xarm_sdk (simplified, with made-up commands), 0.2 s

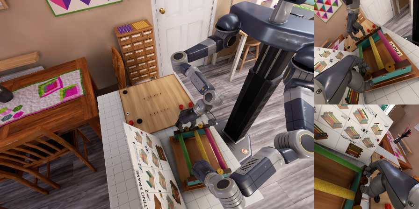R 515 33 980, 0 0 -100, 90 -45 0, 31, tips 15 24 124, 24 70 125, 7 70 125, -10 40 66, -21 39 59. L 594 265 980, 0 0 -100, 15 99 0, 32, tips 15 -23 124, 24 -70 126, 6 -70 125, -10 -40 66, -22 -39 59. Base. Camera 805 379 1715, -25 -60 -76, -87 49 -10
right.set_servo_cartesian([515.2, 32.6, 980.5, -180.0, 0.0, 63.6])
right.set_gripper_position(277)
right.move_thumb(15.0, 23.5, 124.3)
right.move_index(23.8, 69.9, 125.2)
right.move_middle(6.7, 69.8, 124.8)
right.move_ring(-10.2, 40.1, 65.8)
right.move_little(-21.1, 38.9, 59.4)
left.set_servo_cartesian([593.6, 264.6, 980.1, -179.9, -0.2, 171.3])
left.set_gripper_position(283)
left.move_thumb(15.3, -23.3, 124.3)
left.move_index(24.3, -70.2, 125.6)
left.move_middle(6.4, -70.3, 125.2)
left.move_ring(-9.8, -40.3, 65.8)
left.move_little(-21.7, -39.5, 59.2)
base.move(0.0, 0.0, 0.0)

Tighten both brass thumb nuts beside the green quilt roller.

right.set_servo_cartesian([515.2, 32.5, 980.6, -180.0, 0.0, 63.6])
right.move_thumb(14.8, 23.7, 124.3)
right.move_index(23.8, 69.8, 125.1)
right.move_middle(6.7, 69.1, 124.7)
right.move_ring(-10.3, 40.2, 65.0)
right.move_little(-20.7, 38.8, 59.5)
left.set_servo_cartesian([593.7, 264.7, 980.4, -179.9, -0.2, 171.3])
left.set_gripper_position(288)
left.move_thumb(15.5, -23.4, 124.3)
left.move_middle(6.4, -70.4, 125.1)
left.move_ring(-9.8, -40.4, 65.4)
left.move_little(-21.5, -39.5, 59.1)
base.move(-0.1, -0.1, 0.0)
